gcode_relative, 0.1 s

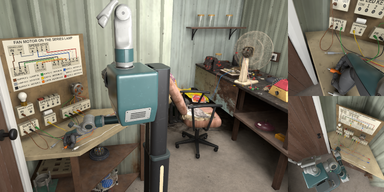R 333 -345 796, 38 23 -90, 52 -86 0, 1, tips 18 34 106, 19 57 107, 7 44 68, -10 40 61, -21 40 55. Base. Camera 248 788 1520, -31 -88 -35, -94 34 0

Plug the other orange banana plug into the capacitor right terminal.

G91 G1 X0.0 Y0.0 Z0.0 A0.0 B0.0 C0.0 S0.0
M100 (thumb) 0.9 2.1 -0.6
M100 (middle) 0.0 0.0 -1.1
M100 (little) -0.6 -0.7 -1.3
